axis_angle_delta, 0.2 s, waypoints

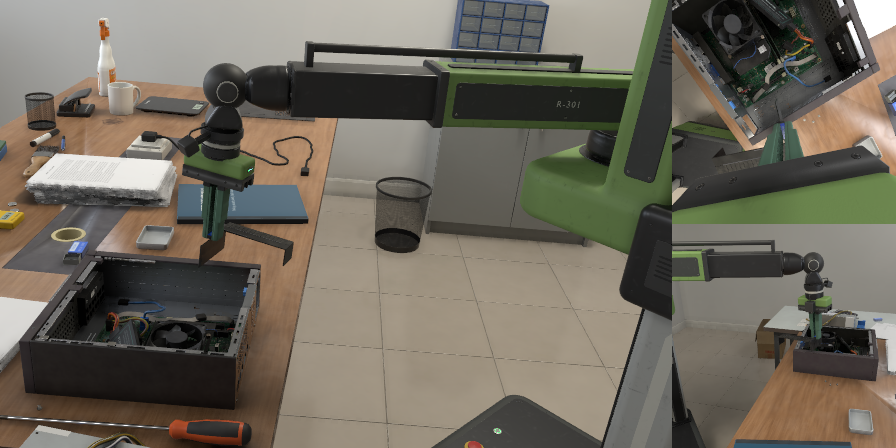R 459 636 158, 5 6 -100, 89 46 7, 6. Camera -467 1275 689, 64 -65 -41, -69 -72 8

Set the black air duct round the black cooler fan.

position: -2.7 2.6 0.0; rotation: 0.00 0.06 -1.00 23.5; gripper: 0.0
